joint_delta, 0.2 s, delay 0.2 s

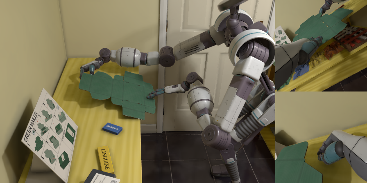R joints 84 11 -5 40 70 -59 1, 1038 -150 842, 1 87 -50, 100 -1 -1, 0, tips 21 52 152, 30 65 155, 6 61 153. L joints 59 33 -74 136 -14 -96 73, 503 -12 741, 24 -1 -97, -97 4 -24, 36, tips 73 -128 92, 37 -177 119, 6 -191 125. Torso joints 389. Base. Camera 700 1724 1902, 0 -85 -52, -100 1 -1

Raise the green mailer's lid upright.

R491483492520485514523500t500500499i501498500m500502501 L518492511516526474489499t500500500i500500501m500501502
